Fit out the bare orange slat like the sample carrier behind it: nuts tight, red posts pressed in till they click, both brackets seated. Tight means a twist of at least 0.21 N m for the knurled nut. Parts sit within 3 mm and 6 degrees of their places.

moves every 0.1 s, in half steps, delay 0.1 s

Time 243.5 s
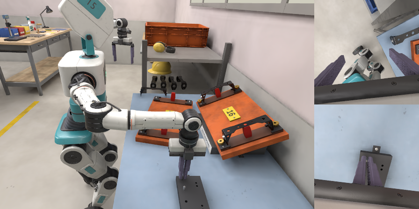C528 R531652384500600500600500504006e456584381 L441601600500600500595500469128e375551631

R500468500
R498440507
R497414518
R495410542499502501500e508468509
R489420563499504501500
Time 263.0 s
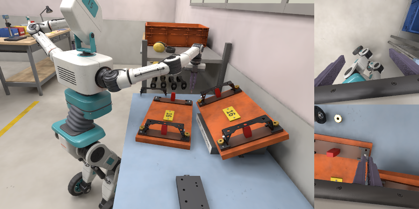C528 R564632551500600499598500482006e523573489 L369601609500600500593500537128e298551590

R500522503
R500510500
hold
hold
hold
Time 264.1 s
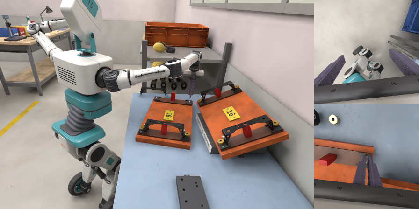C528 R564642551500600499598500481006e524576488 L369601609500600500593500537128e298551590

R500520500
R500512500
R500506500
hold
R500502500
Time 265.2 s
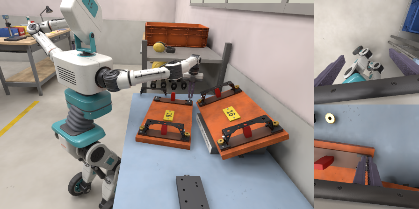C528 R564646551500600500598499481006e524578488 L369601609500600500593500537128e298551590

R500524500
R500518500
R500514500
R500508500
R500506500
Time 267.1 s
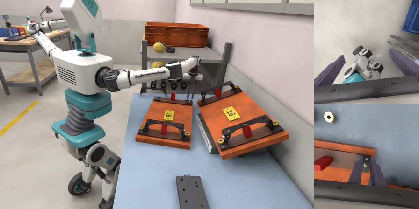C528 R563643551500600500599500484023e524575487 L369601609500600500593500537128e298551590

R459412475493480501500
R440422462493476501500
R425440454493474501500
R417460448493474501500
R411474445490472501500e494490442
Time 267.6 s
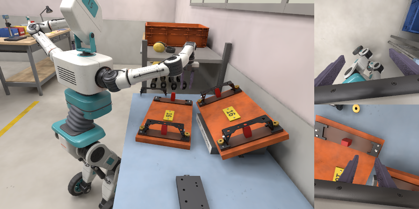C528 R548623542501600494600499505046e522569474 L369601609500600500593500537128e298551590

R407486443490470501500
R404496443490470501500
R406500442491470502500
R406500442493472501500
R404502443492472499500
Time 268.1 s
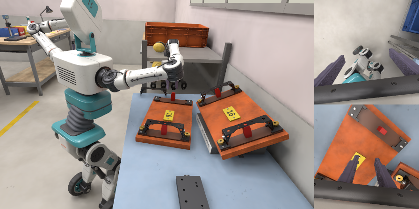C528 R523620526506599488594499533046e521570460 L369601609500600500593500537128e298551590

R404502443492474499500e492500470
R407502443493476501500e490496474
R409506445493478501500
R421514453493482501500
R439520464496486501500
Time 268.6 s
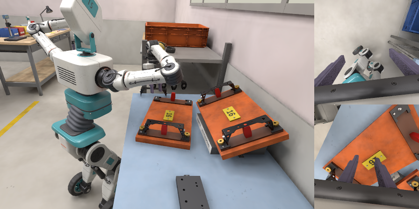C528 R499621511512598484584498555046e519570454 L369601609500600500593500537128e298551590

R462522478497492503500
R481520490497496503500
R492512497
hold
hold
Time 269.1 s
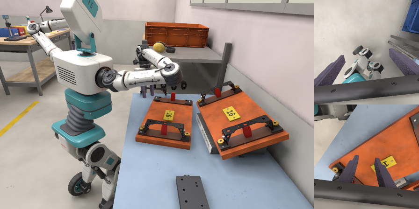C528 R491625507513598483581500559046e519571453 L369601609500600500593500537128e298551590

hold
B502500503
B507500514
B514500530
B521501545
R500500503 L499502501 B527502556
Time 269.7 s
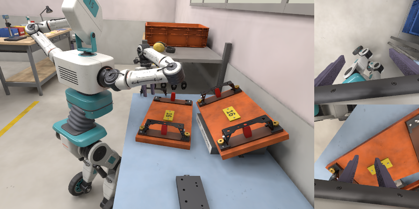C528 R494625516513598484577500564046e526571468 L365601610500600500590500543128e295551586

B531502564
R500500503 L499500501 B533502569
B533502570
B532502567
B529501560
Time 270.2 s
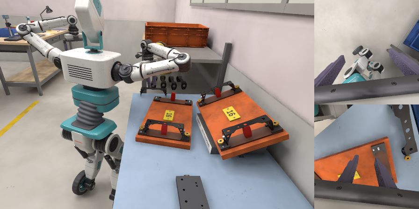C528 R496626557517598487558500581046e540571519 L348601615500600500576500564128e286551574

R499500499 B524501550
B517501537
B510501522
R500500497 L501500499 B505500505
R502500496 B508500487
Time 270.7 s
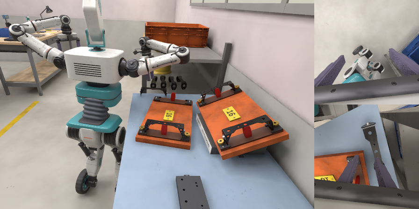C528 R493625580519598490546500589046e542571544 L338601616500600500566500575128e283551568

B517499470
L501500504 B523499462
B521499466
B512500482
hold
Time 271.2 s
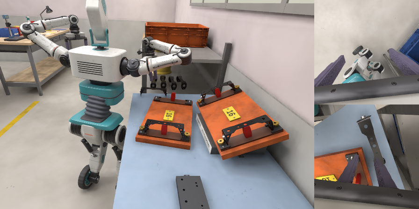C528 R500626579517598488555500583046e545571538 L350601632500600500574500567128e290551590

hold
hold
hold
hold
hold
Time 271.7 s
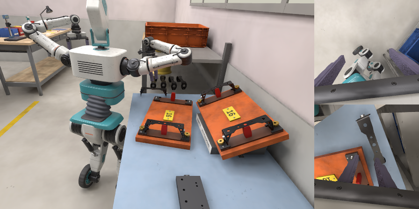C528 R500626578518598488555500583046e544571538 L350601631500600500574500567128e290551589

R500490500499494499500
R503478500499486499500
R511464504498470494500
R519460507496456490500
R531470510496452490500
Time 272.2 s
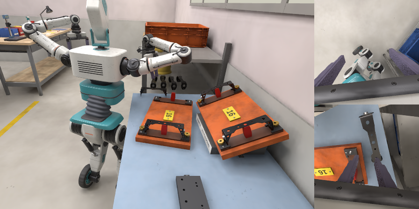C528 R502619579524597491536500593046e544568539 L350601631500600500574500567128e290551589

R540484512498454491500e498500480
R536496511498466494500e501504477
R524502509499480496500e501504486
R511504504499490496500
hold
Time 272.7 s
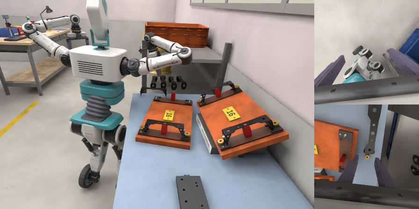C528 R509617582531595497509500600046e544569535 L350601631500600500574500567128e290551589

R500500500
hold
B500500499
B500500489
B500500472
R501500499 B500500456
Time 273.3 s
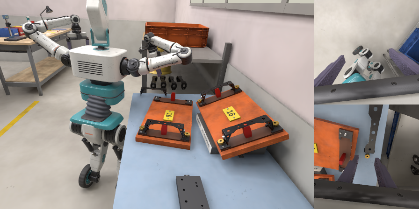C528 R510617579531595496511500599046e543569530 L352601633500600500575500566128e292551594

L503500500 B500500449
R501500499 B500500452
B500500466
B500500485
R499500501 L497500500
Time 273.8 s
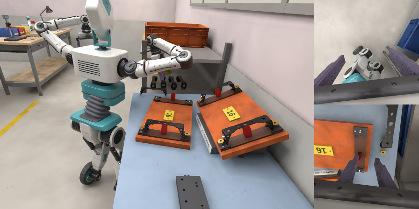C528 R515617562530595492527500596046e540569510 L367601641500600500585500553128e301550610

hold
hold
hold
R510502502
R522504504500498500500
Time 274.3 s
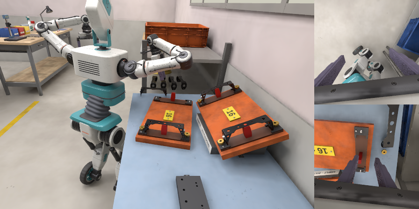C528 R515617563530595492526500596046e541569511 L366601640500600500585500553128e300551610

R545508508500496500500e499514474
R567510513500494497500e498518470
R585512515500492497500
R597516519500490497500
R602518519500490497500
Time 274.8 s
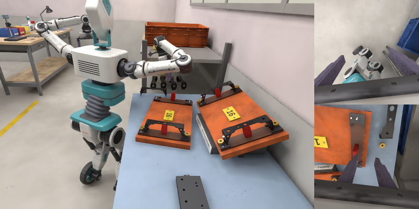C528 R532620566531595493521500598046e541577504 L366601640500600500585500553128e300551610

R605516519499488496500
R605516519500486494500
R604518521500486494500
R604516521500486494500
R605516522500486494500
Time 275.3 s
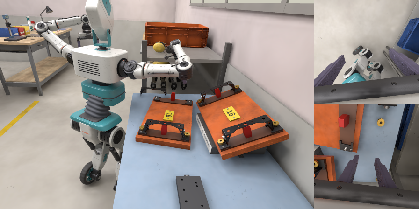C528 R560625571533594496510501599046e541582502 L366601640500600500585500553128e300551610

R605516522502484496500
R604516521502484496500e502492511
R604516521500486494500e503486519
R605514522502486493500
R605516522502484493500
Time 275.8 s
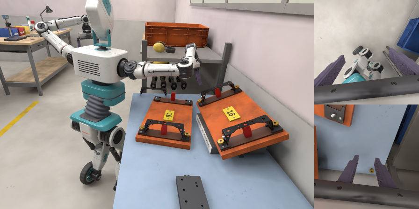C528 R589630577536593500497501600046e542579507 L366601640500600500585500553128e300551610

R603518523503486495500
R602522522502486496500
R601526523500486494500
R596534522500488494500
R588542521502490496500
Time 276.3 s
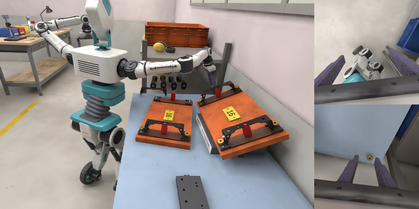C528 R617636582538592505484501599046e544578522 L366601640500600500585500553128e300551610

R568548517502492496500
R546548513502494496500
R524536509503496497500
R510524505503498497500
R503512503
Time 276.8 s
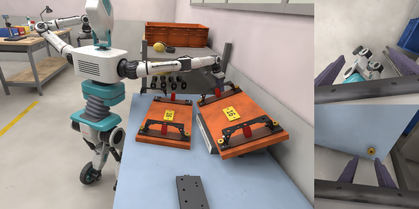C528 R630648585539592508478500598046e544583533 L367601640500600500585500553128e300551610

R501504501
hold
hold
hold
R500506506
R498512510
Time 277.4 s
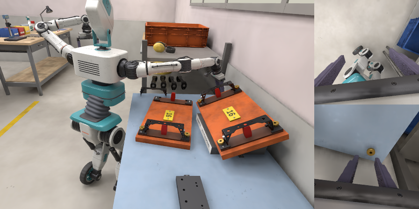C528 R630649585540591509478500598046e544583533 L366601640500600500585500553128e300551610

R498524513
R499534514
R498540510
R500540506
R500530500
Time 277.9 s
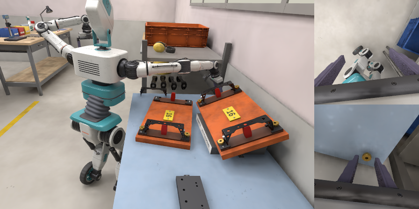C528 R630658588540591509478500598046e544587537 L366601640500600500585500553128e300551610

R500518500
R500508500
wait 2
R500500500500500500460
R500500500500500500460
R500500500500500500460
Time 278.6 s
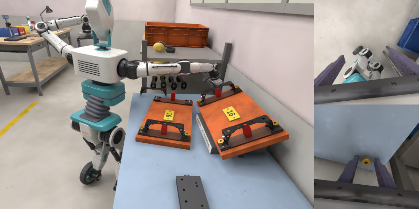C528 R630661588540591509478500598046e544588537 L366601640500600500585500553128e300551610

hold
R500500500500500500471
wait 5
R500496500
R500488500
R497466500500498500500
